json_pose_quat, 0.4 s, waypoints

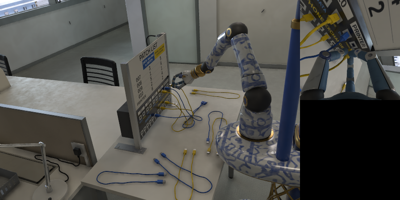R 575 -348 187, 86 -1 -51, 25 -87 44, 6, tips 0 -14 145, 4 2 141, -12 8 145. Base. Camera -5 1121 938, 41 -78 -47, -91 -40 -12
{"arm": {"position": [0.575, -0.348, 0.187], "rotation": [0.132, 0.839, 0.223, 0.478], "gripper": 0.006, "thumb": [0.000, -0.014, 0.145], "index": [0.004, 0.002, 0.141], "middle": [-0.012, 0.008, 0.145]}, "base": [0.000, 0.000, 0.000]}

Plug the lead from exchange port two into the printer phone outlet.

{"arm": {"position": [0.577, -0.348, 0.187], "gripper": 0.000, "thumb": [-0.001, 0.001, 0.137], "index": [-0.002, -0.001, 0.137], "middle": [0.003, -0.009, 0.133]}}
